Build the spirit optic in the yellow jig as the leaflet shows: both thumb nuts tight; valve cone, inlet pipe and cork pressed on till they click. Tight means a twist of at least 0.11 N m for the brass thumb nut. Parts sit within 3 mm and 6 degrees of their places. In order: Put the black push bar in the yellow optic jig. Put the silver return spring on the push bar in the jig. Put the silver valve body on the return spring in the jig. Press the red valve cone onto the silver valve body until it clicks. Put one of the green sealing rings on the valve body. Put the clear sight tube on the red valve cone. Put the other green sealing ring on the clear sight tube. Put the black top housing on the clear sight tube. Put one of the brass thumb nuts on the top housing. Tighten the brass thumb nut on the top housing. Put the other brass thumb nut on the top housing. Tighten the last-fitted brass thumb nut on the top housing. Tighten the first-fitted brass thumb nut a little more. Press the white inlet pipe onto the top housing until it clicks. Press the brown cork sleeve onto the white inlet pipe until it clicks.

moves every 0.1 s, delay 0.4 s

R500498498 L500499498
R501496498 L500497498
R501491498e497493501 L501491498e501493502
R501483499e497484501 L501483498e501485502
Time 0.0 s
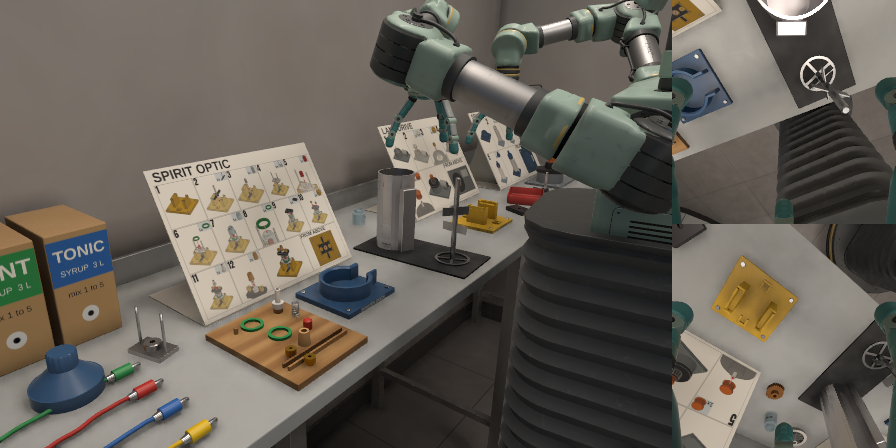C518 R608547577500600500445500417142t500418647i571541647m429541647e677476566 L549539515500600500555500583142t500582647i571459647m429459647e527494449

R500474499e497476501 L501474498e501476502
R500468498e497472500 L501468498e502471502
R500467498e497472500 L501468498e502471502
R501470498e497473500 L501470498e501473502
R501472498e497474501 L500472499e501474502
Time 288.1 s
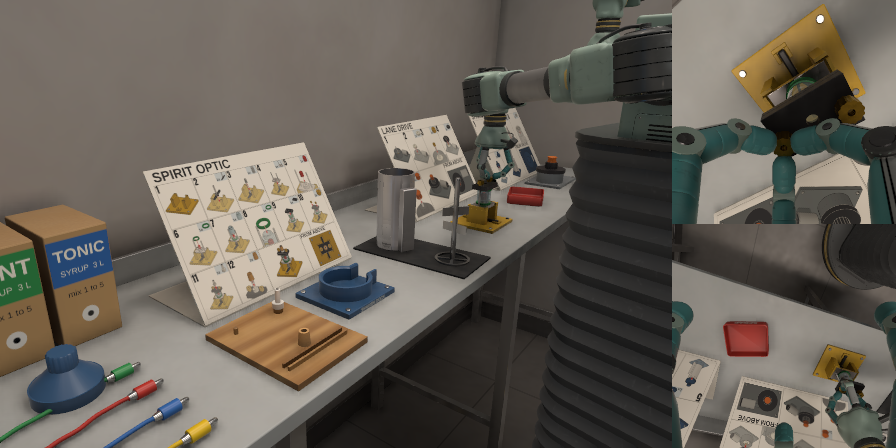C518 R684518612500600500421500439142t500418647i571541647m429541647e746447579 L609579598500600500431500428012t500514632i512493632m488493632e583515533

L500499498501559500500
L500499498500566500500
L500499498500568500500
L500499498500568500500
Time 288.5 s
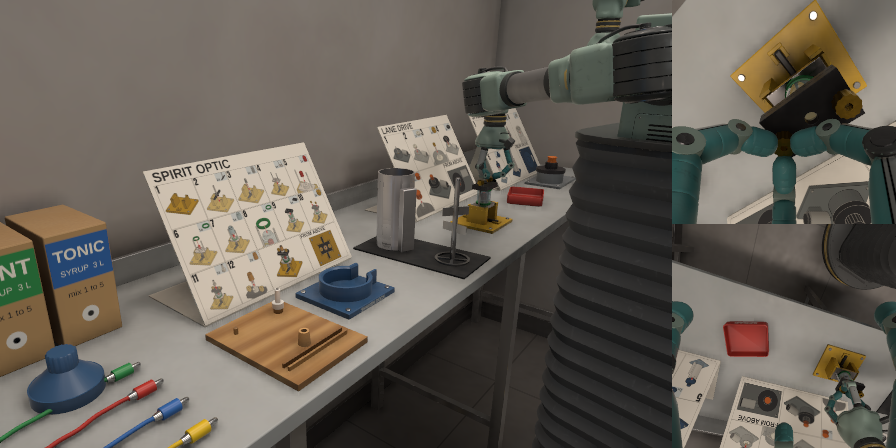C518 R684518612500600500421500439142t500418647i571541647m429541647e746447579 L609579598500600500417500444012t500514632i512493632m487493632e583515533

L500499498501569500500
L500499498500569500500
L500499498500569500500
L500499498500569500500
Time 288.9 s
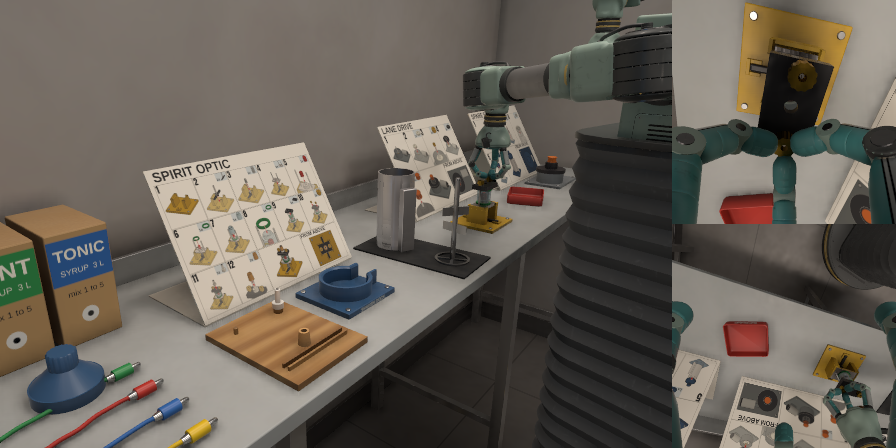C518 R684518612500600500421500439142t500418647i571541647m429541647e746447579 L609579598500600500404500529012t500514632i512493632m487493632e582511533

L500499498501569500500
L500499498501569500500
L500499498500568500500
L500499498500568500500e504498501
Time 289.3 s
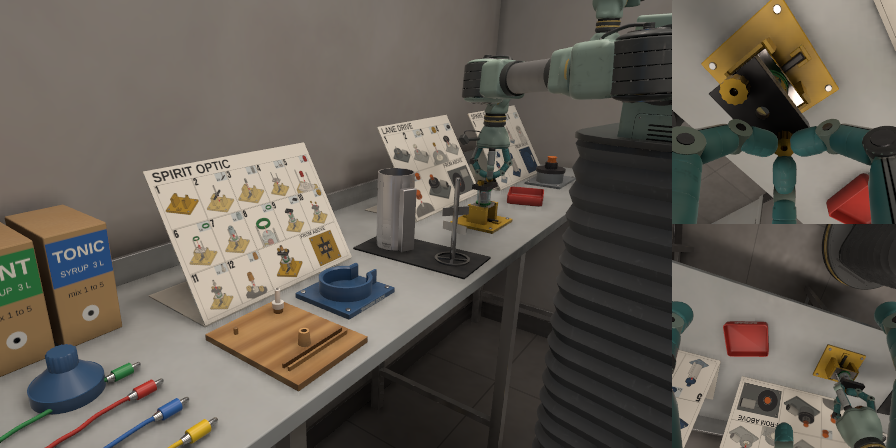C518 R684518612500600500421500439142t500418647i571541647m429541647e746447579 L609579598500600500449500586012t500514632i512493632m487493632e582507534

L500499498500569500500
L500499498500569500500
L500498498500569500500
L500498498500569500500t500497499i496504497m506503497
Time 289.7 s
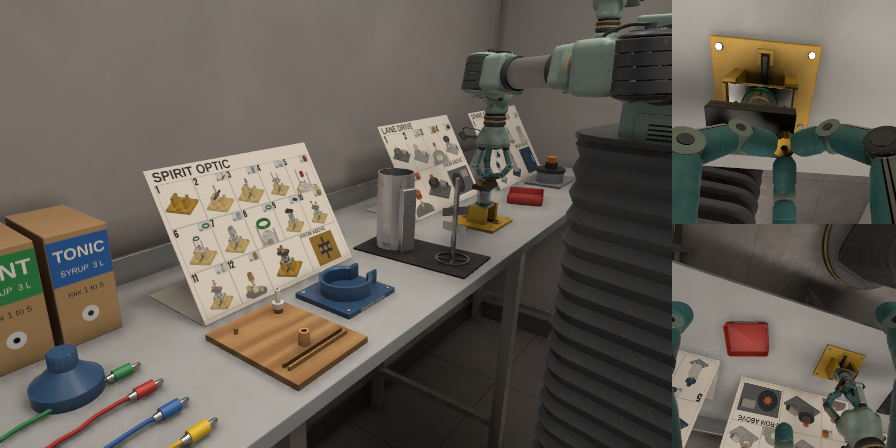C518 R684518612500600500421500439142t500418647i571541647m429541647e746447579 L609579598500600500529500596012t500514632i512493632m487493632e583505534

L500499498500569500500
L500499498500569500500
L500499498500569500500
L500499498500569500500
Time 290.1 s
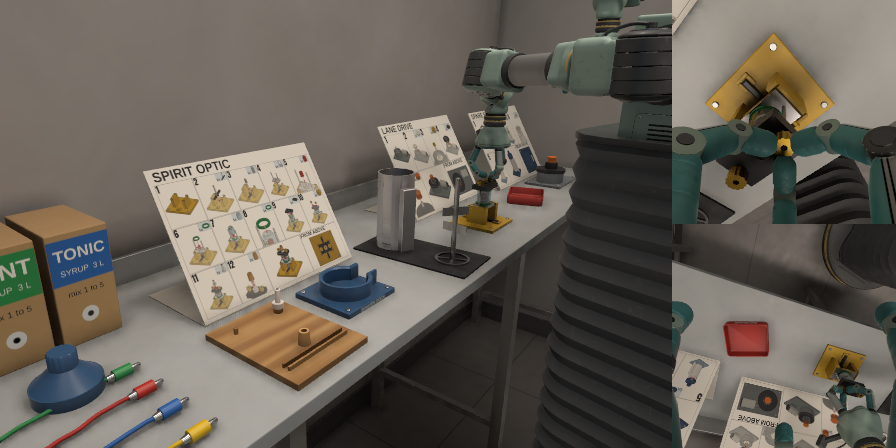C518 R684518612500600500421500439142t500418647i571541647m429541647e746446579 L609579598500600500590500543012t500514632i512493632m487493632e583503534

L500499498500567500500
L500499498500560500500i496505497m507501496
L500499498500549500500t500496498i495506496m508501495
L500499498500531500500
